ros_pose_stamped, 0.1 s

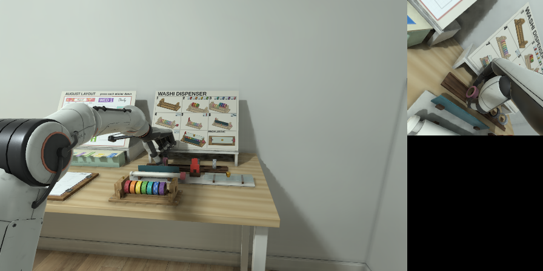R 838 46 823, 25 -26 -93, 97 7 24, 23, tips 21 35 177, 21 96 178, 9 62 105, -14 57 94, -30 55 84. Base. Camera -17 -298 1169, 95 18 -25, 18 -98 -1
pose: {position: {x: 0.8380, y: 0.0457, z: 0.8225}, orientation: {x: 0.682, y: 0.708, z: -0.009, w: 0.181}}
gripper: {position: 0.0229}
thumb: {thumb_x: 0.0214, thumb_y: 0.0346, thumb_z: 0.1771}
index: {index_x: 0.0212, index_y: 0.0959, index_z: 0.1784}
middle: {middle_x: 0.0089, middle_y: 0.0618, middle_z: 0.1050}
ring: {ring_x: -0.0145, ring_y: 0.0574, ring_z: 0.0942}
little: {little_x: -0.0304, little_y: 0.0555, little_z: 0.0843}
base: {forward: 0.0000, left: 0.0000, turn_left: 0.000}

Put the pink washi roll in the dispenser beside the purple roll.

pose: {position: {x: 0.8383, y: 0.0455, z: 0.8226}, orientation: {x: 0.683, y: 0.708, z: -0.009, w: 0.181}}
gripper: {position: 0.0072}
thumb: {thumb_x: 0.0224, thumb_y: 0.0492, thumb_z: 0.1735}
index: {index_x: 0.0232, index_y: 0.0802, index_z: 0.1749}
middle: {middle_x: 0.0089, middle_y: 0.0618, middle_z: 0.1000}
ring: {ring_x: -0.0145, ring_y: 0.0574, ring_z: 0.0908}
little: {little_x: -0.0294, little_y: 0.0565, little_z: 0.0804}
base: {forward: 0.0002, left: 0.0001, turn_left: 0.000}
